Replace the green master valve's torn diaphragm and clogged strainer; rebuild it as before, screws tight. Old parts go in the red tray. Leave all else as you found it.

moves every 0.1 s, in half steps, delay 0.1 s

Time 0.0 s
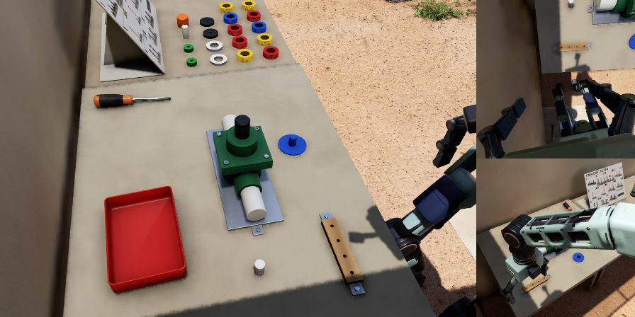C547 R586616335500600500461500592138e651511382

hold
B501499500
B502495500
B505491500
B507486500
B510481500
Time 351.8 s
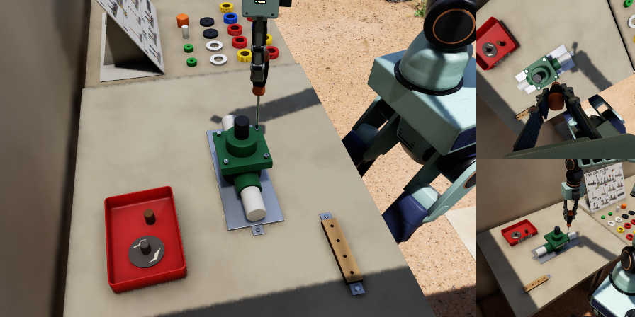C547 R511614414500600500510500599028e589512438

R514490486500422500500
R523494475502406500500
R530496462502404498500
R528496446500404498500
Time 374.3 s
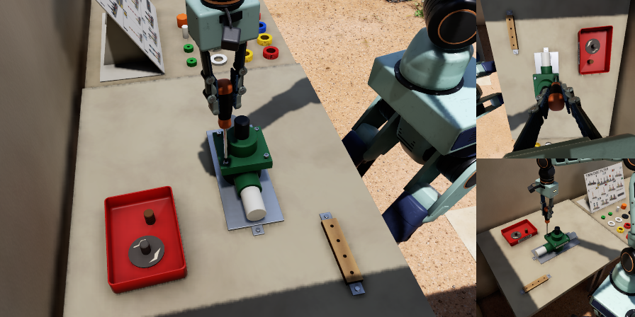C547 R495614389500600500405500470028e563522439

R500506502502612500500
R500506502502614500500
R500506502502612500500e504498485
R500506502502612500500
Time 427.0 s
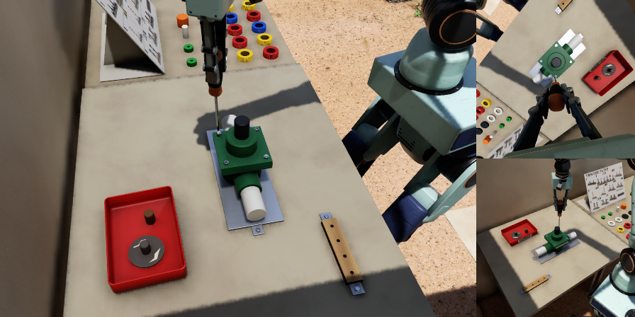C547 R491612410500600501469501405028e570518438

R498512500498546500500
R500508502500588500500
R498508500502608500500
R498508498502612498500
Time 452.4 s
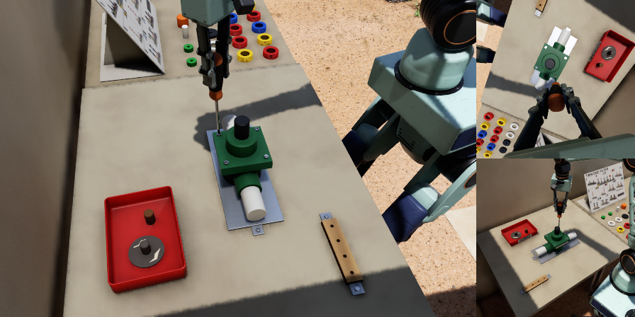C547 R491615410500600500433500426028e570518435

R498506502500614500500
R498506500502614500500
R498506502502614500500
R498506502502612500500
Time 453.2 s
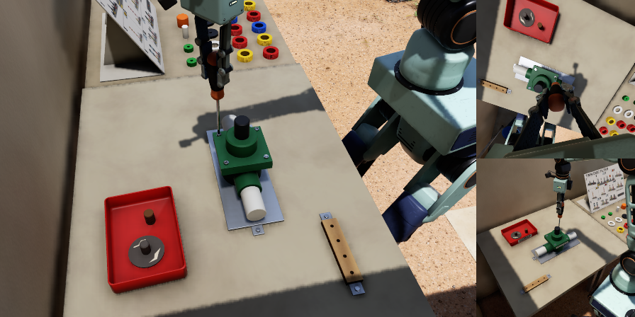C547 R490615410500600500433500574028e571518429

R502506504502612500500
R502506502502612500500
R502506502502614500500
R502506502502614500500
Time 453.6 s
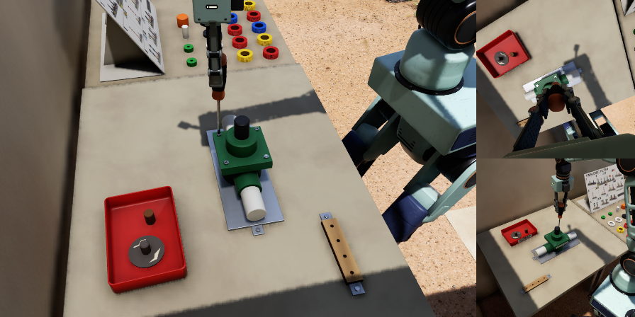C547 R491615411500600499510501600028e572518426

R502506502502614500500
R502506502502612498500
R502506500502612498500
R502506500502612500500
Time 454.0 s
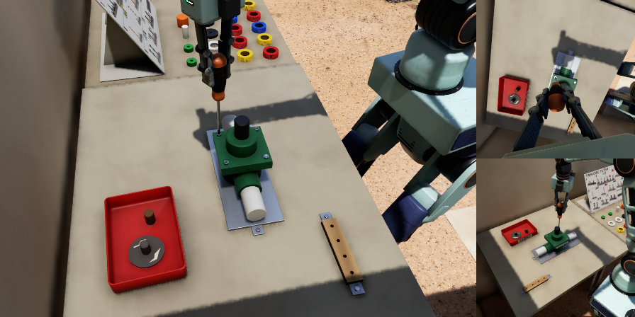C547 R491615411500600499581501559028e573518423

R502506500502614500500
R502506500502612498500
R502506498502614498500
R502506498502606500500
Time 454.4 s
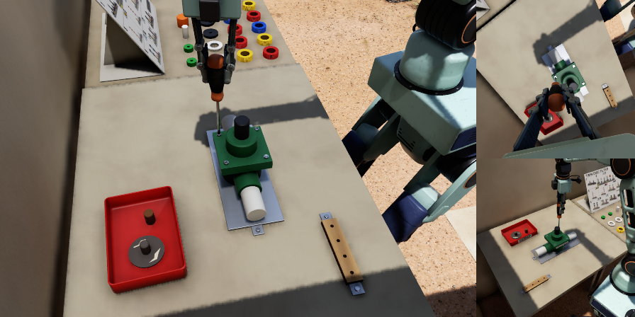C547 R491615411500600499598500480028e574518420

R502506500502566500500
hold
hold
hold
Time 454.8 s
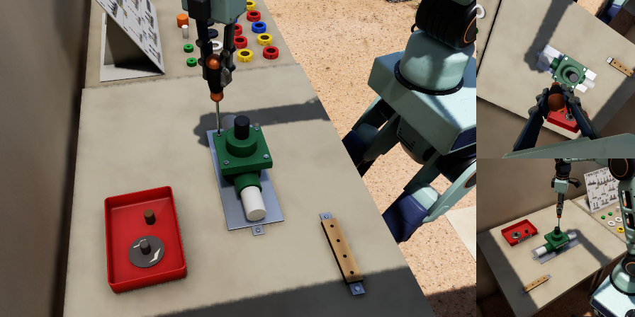C547 R491615410500600499583500444028e574518418

R500496502
R500488502502494498500
R500488502500456500500
R500496500500412500500
R500500502500392500500
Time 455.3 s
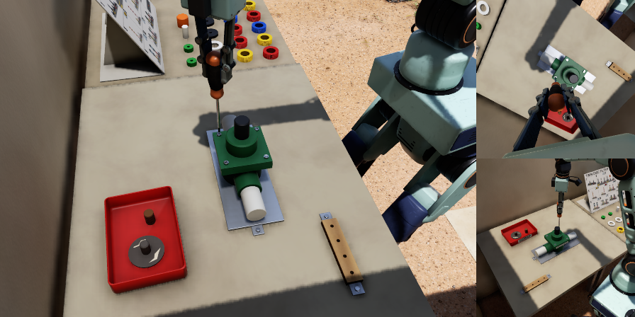C547 R491613411500600500590500455028e574518419

R498498502500388498500
R498498502498388498500
R498500502498390500500
R498500500498390500500
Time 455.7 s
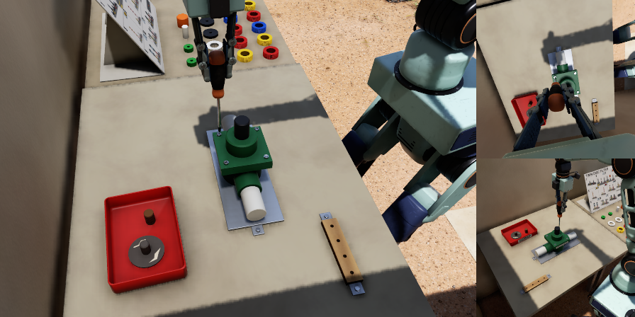C547 R491613411501600500594499535028e574518422

R498500498500388500500
R498500500500390500500
R498500500500390500500
R498500498500388500500
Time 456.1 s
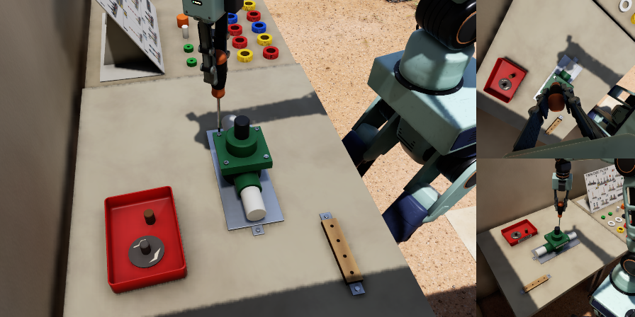C547 R491613411500600500537500593028e573518425

R498500498500390498500
R500500498500390498500
R500500498498388500500
R502498498498388500500
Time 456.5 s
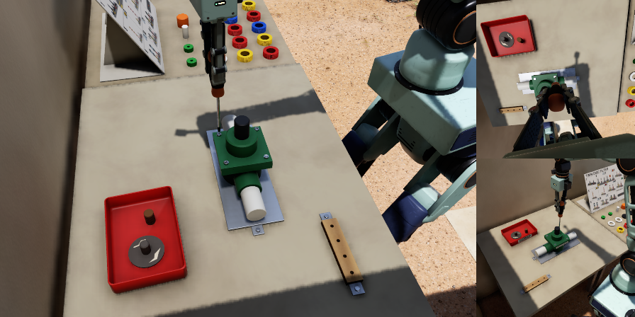C547 R490613411500600500457500590028e572518427

R502498498500388500500
R500500498500388500500
R500500498500388500500
R502500498500388500500
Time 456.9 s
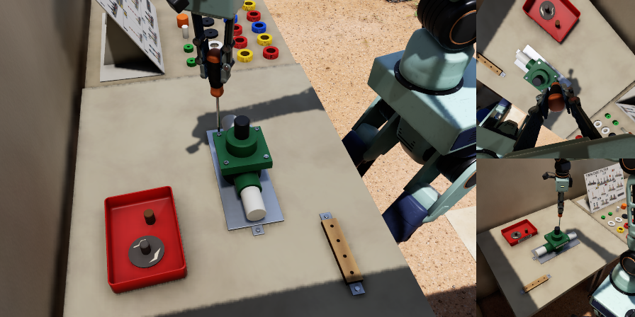C547 R490613410500600500404500528028e572518430

R502500500500388500500
R502500500498390498500
R502500500498388498500
R502500500500388500500
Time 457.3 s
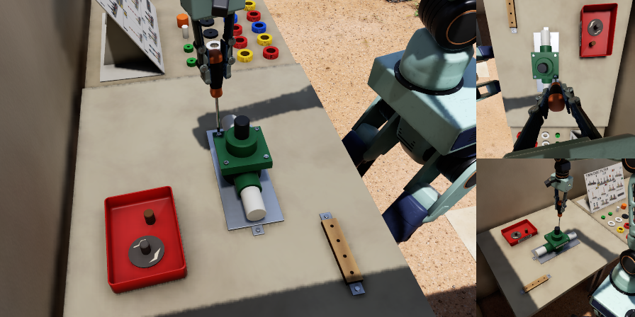C547 R491613410500600500415500448028e571518433

R502498500500396500500
R502498500500434500500
hold
hold
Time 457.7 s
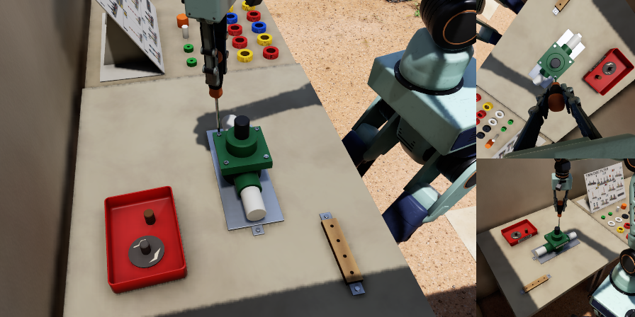C547 R491613410500600500468500405028e571518435

R500500500500500500500
hold
hold
R498508500
R498516502498508500500
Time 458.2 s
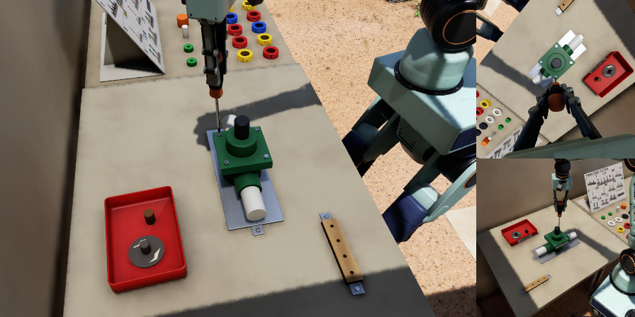C547 R491613410500600500470500405028e571518435

R498514500500542500500
R498508500500582500500
R498508500502602500500
R498506500502604500500
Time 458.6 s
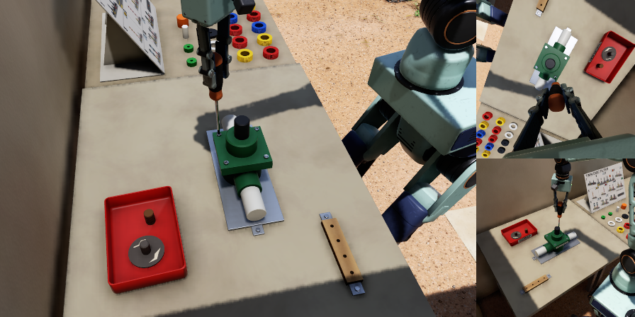C547 R491615410500600499434499425028e570518434

R498506500502604500500
R498506500502606500500
R498506502502606500500
R498506502502606502500
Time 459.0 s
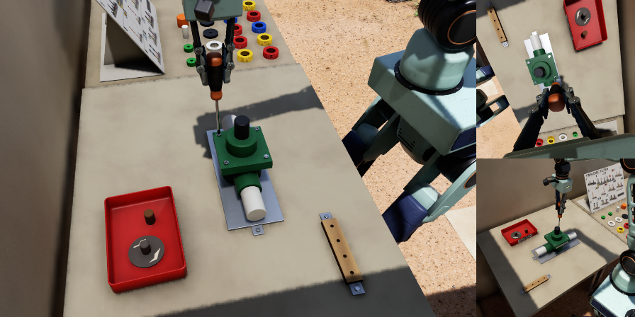C547 R490615410500600500400500492028e571518431

R498506502502606502500
R498506504502606500500
R498506504502606500500
R498506504502598502500
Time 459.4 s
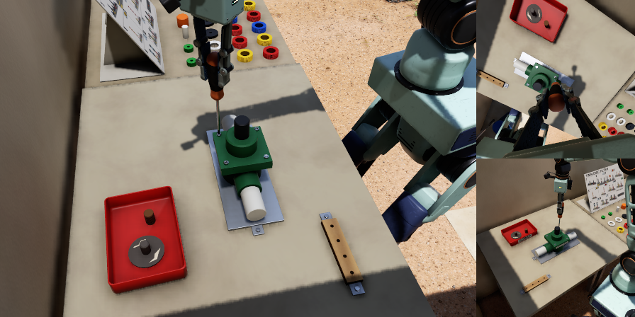C547 R490615410500600499424501565028e571518429

R500506502502562502500
hold
R498506502502504500500
hold
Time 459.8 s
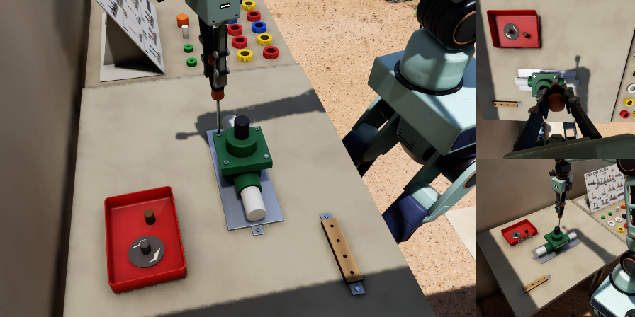C547 R490615411500600499452500588028e572518427

hold
R500506502502542502500
R500506502502586502500
R500506504502602500500
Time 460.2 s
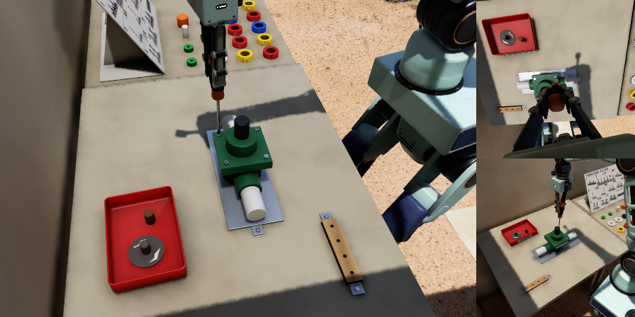C547 R490615411500600499472501596028e572518427

R500506504502596500500
R500506502502562500500
hold
R500506502502508500500
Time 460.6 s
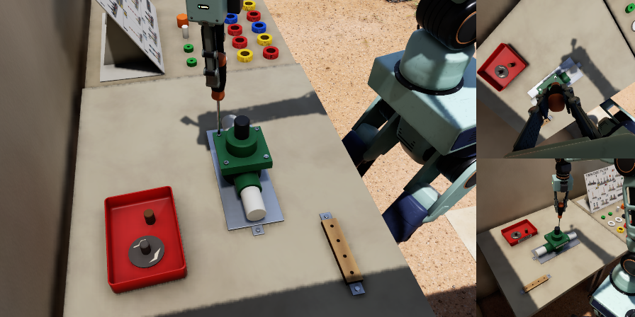C547 R490615411500600499524501597028e572518425

hold
hold
R500506502502496500500
R500504502502488500500
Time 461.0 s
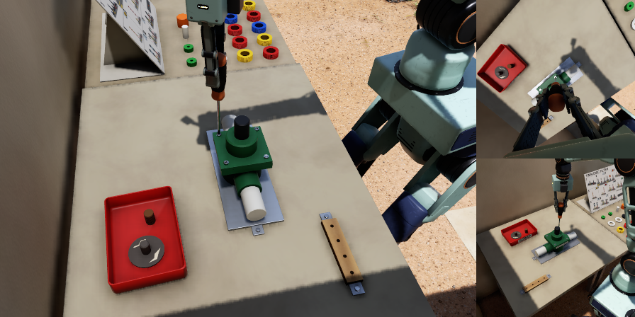C547 R490615411500600499525501597028e572518425

R500496502502488500500
R500486502
R500478502
R500476500
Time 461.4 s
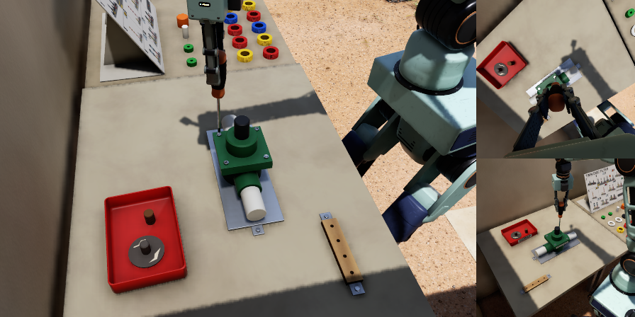C547 R490613411500600500519500598028e573518425

R497474506502498498500
R492476515502496498500
R482498536501494494500
R473520558503490490500
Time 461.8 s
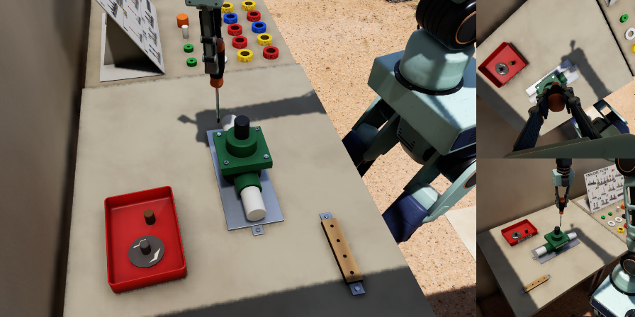C547 R490609413501600501518499598028e573518425

R465536575504486485500
R462542581504484485500
R462544583504484485500
R462544583506484487500
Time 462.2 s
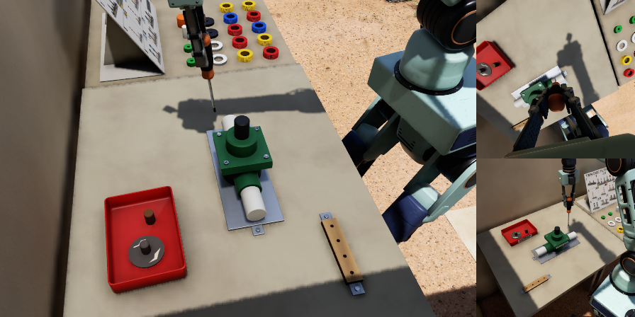C547 R482616430512599504506495600028e560524427

R460544583506484487500
R462542581506484485500
R462544581506484485500
R462544581505484487500
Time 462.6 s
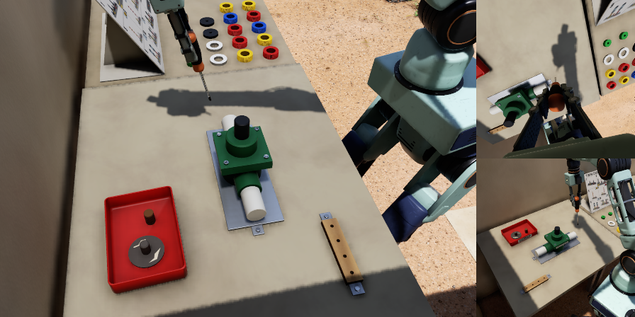C547 R474625448523597510494491599028e545536432

R464542581505484487500
R465540577505486487500
R473538558505490491500
R483534538503492494500
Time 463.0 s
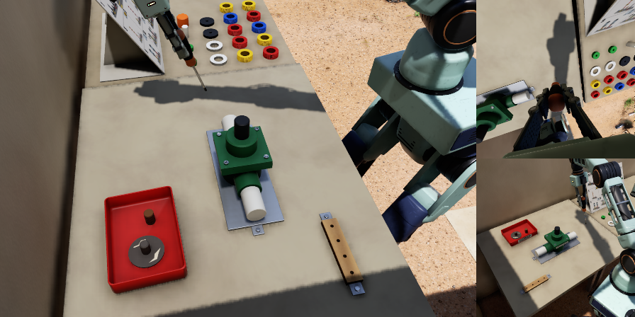C547 R467633463530594515483490598028e531553439

R490528519
R495526509502498500500
R498516502
hold
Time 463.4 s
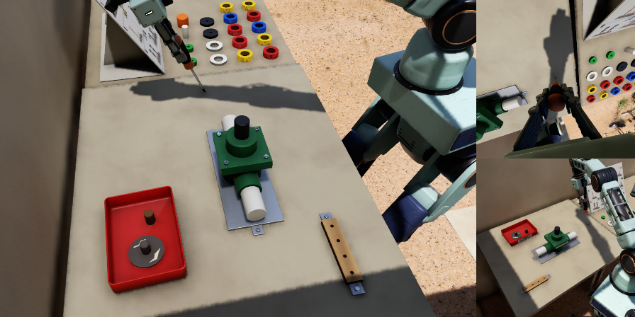C547 R465641469533593518479489597028e527561442

hold
R490510499497498506500
R478518499496498515500
R466524498494498521500
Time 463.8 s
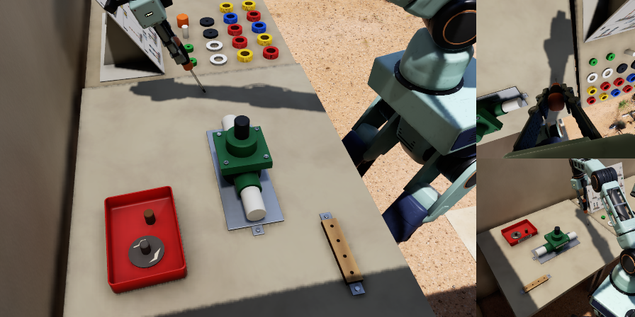C547 R463641469530594517478489597028e527562442

R459526495495498523500
R453526492495498525500
R446526490493498527500
R440528489493496529500
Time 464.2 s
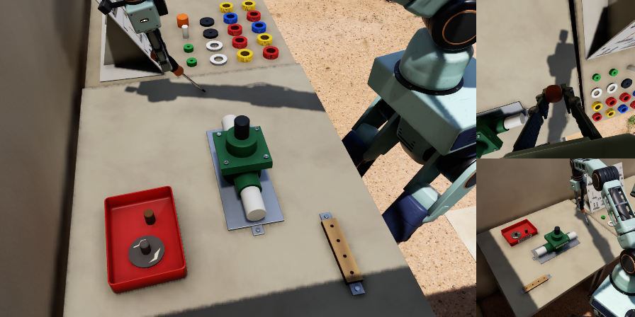C547 R454647468514598515479489597028e528559442

R434532490493496529500
R432538488493496529500
R434542490493498529500
R434544488493498527500
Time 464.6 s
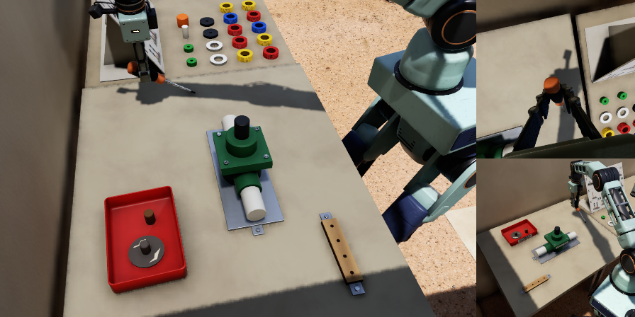C547 R442653466497599511478489597028e527561443

R436544490493498525500
R440546491495496523500
R445544493495498523500
R449540492496498519500
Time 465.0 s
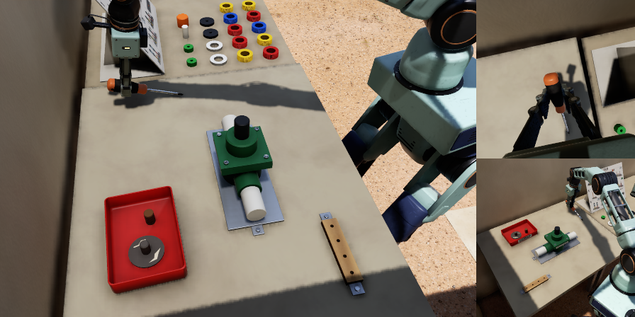C547 R428662464480598507479489597028e525567445

R455538493496498515500
R461534495497498512500
R469528496497500510500
R483516496
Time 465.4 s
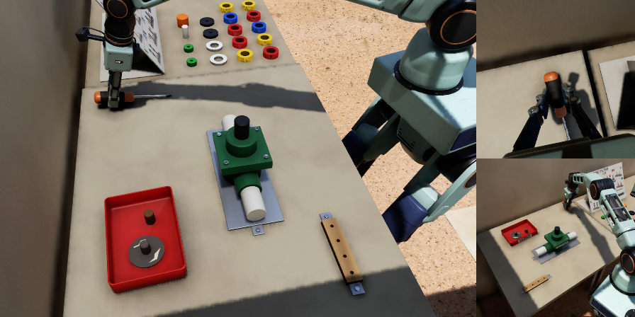C547 R418671463469595504479489597028e522576447

hold
R498500500
hold
hold
R500508500
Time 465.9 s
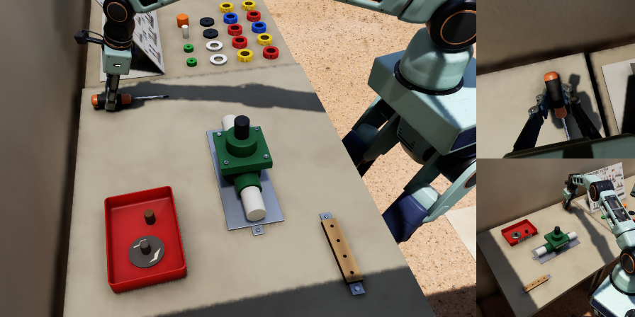C547 R416672462468595504479489597028e521579447

R500514500
R500514500
hold
hold
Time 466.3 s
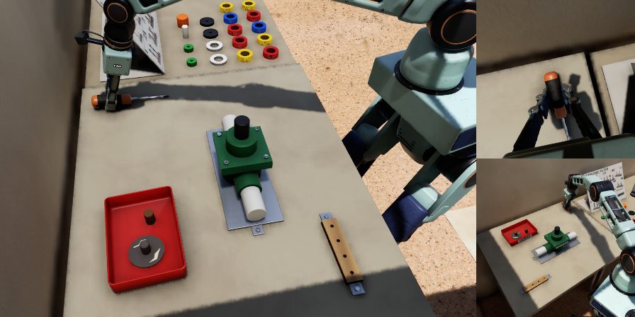C547 R416673462468595504479489597028e521580447

R500512502500500502524
hold
hold
R500514498
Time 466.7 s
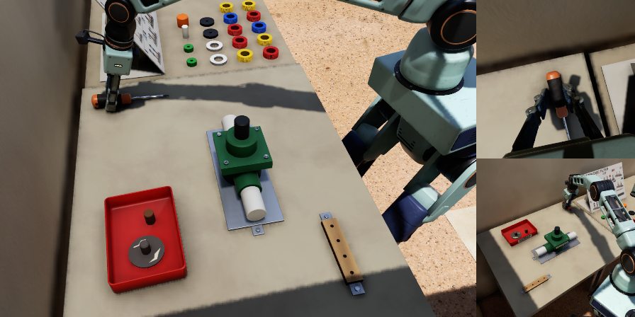C547 R416673463467594503479489597042e521579447

R500510498
hold
R500500502
R500486502
